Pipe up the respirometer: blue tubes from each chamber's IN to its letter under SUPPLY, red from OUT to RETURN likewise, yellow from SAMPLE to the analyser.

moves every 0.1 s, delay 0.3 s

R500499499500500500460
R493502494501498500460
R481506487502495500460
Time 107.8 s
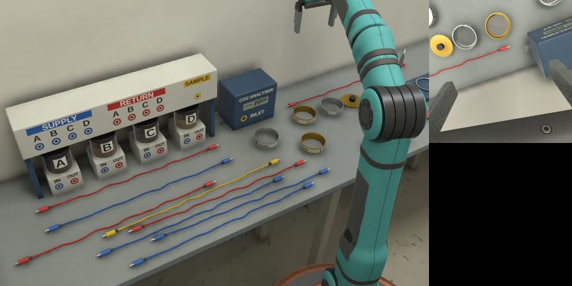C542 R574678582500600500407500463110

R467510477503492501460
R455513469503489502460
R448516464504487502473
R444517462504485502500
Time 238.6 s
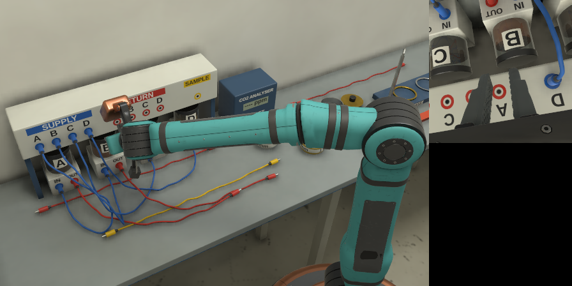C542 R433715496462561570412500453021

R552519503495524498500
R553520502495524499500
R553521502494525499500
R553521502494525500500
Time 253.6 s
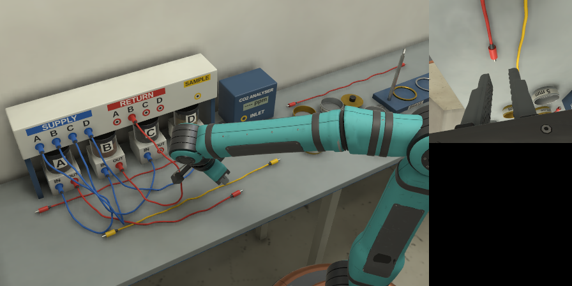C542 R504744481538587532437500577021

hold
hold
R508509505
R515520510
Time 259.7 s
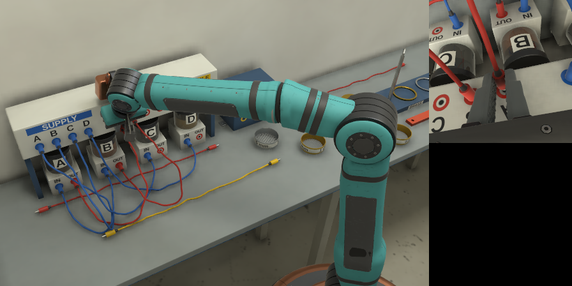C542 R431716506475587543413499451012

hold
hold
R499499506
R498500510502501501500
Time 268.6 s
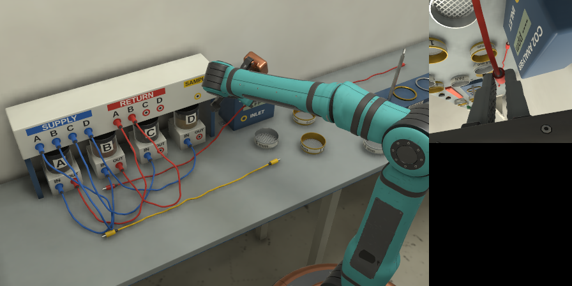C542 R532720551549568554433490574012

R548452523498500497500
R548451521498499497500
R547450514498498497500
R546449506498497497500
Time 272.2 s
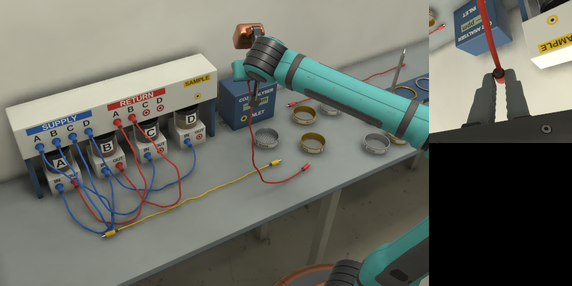C542 R517681517488568573401501483012

R433530492500488500500
R433530492500488500500
R434531492500488500500
R437534493500488501500
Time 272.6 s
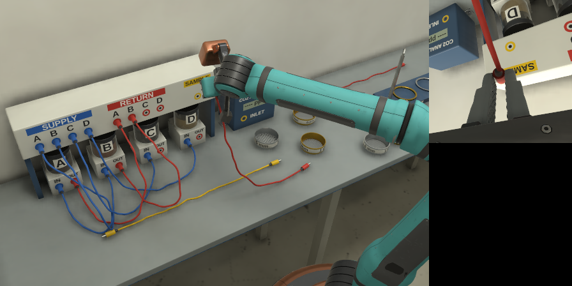C542 R495692515478568570405500470012

R448544495500491501500
R461554497500493501500
R477563500
R489567503
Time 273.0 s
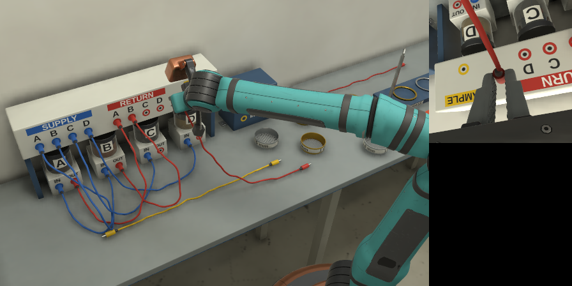C542 R473702513469568567410501457012

R496568504
R498567504499499500500
R498559505
R498550505
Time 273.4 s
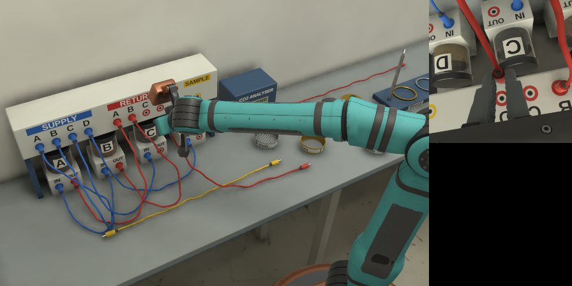C542 R462722513465568565412500452012

R498542506
R497536506
R497528507
R496519508
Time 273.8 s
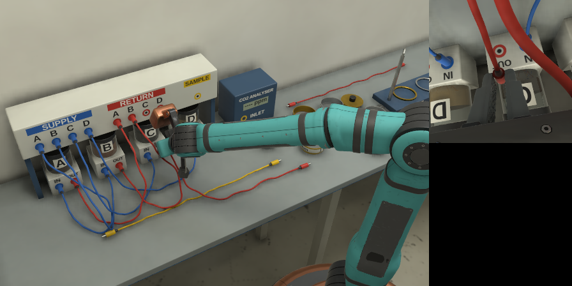C542 R461743515464568564413500451012

R498510506
hold
hold
hold
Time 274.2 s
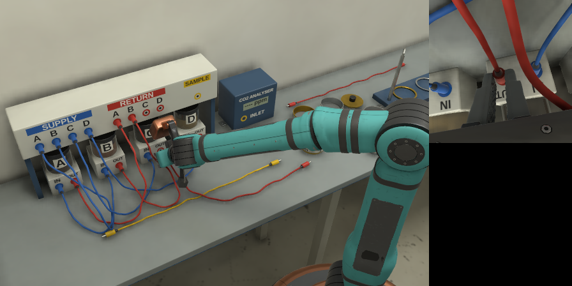C542 R460754517464568564413500451012

R499498502
R498498504
R496498507
R496498508
R496498508
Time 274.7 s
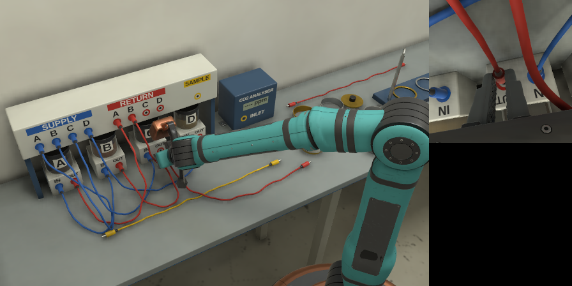C542 R459756518464568564413500451012

R497498508
R498498506
hold
hold
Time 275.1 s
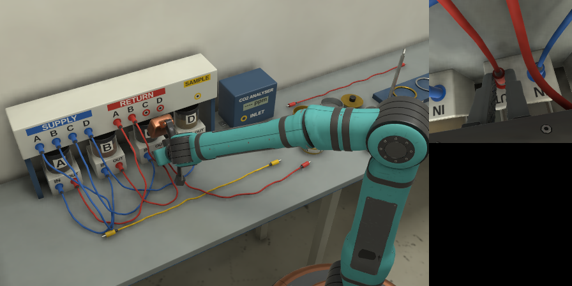C542 R458756520464568564413500451012

hold
R499499506502501501500
R498499510
R497499513503501502500
R496499515
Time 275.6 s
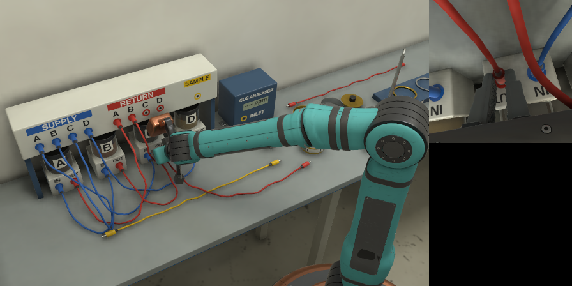C542 R457755521464569563413500451012

R496499514504500502500
hold
hold
hold
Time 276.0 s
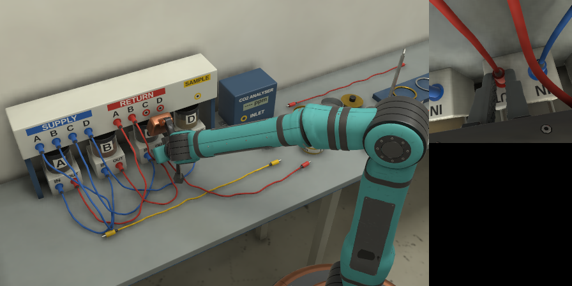C542 R457755522464569563413500451012

R499498505502501501500
R501498501501501500500
R502498499
R503498497
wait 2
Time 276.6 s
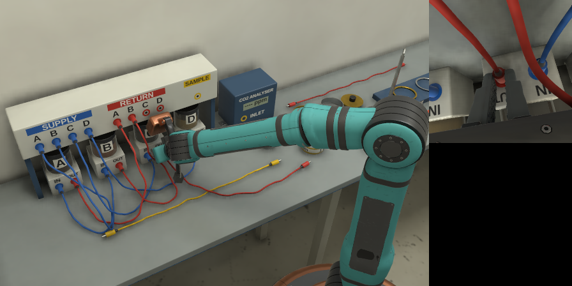C542 R457755523464568564413500451012

hold
R503498499500500500510
R502498499500500500508
R502498499
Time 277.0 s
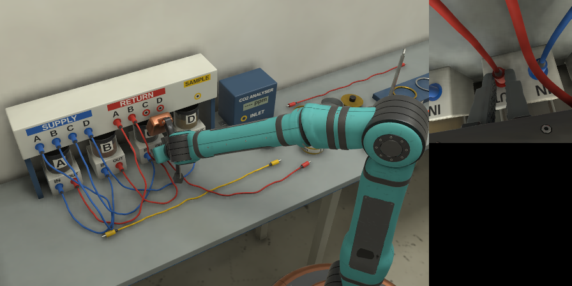C542 R457756523464568564413500451012

R502498498
R505489492
R509479485
R511468480
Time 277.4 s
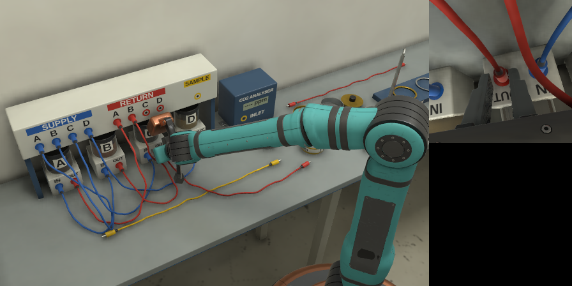C542 R457755522464568564413500451020

R512461479
R510452482
R509444486
R506437490
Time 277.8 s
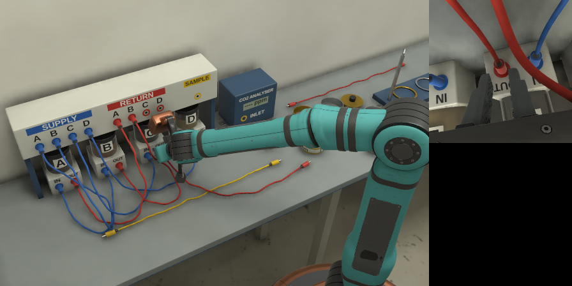C542 R459750519464568564413500451020

R505433493
R505431494500501500500
R510435495499503500500
R524455496498509499500
